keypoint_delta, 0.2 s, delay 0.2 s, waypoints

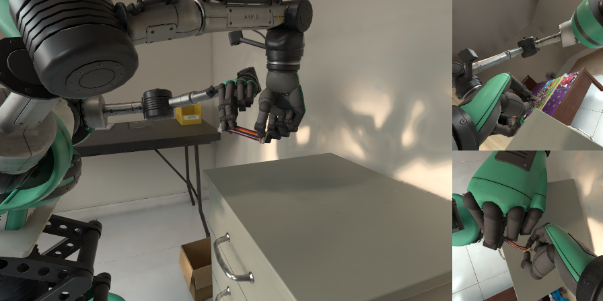R 68 139 494, -35 83 -44, 41 55 72, 0, tips 17 35 106, 19 55 109, 6 44 69, -10 40 61, -22 40 55. L 5 113 538, -6 73 -69, 30 67 68, 0, tips 15 -39 124, 24 -51 126, 6 -54 125, -9 -41 61, -21 -40 55. Camera 263, 0 30 95, 100 2 0

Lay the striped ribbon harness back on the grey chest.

R500500500497496494503505505t500496500i498509499m500500502r500501503l501499504 L500500500500500500500500500t501494499i500504499m500501499r500501501l500500500
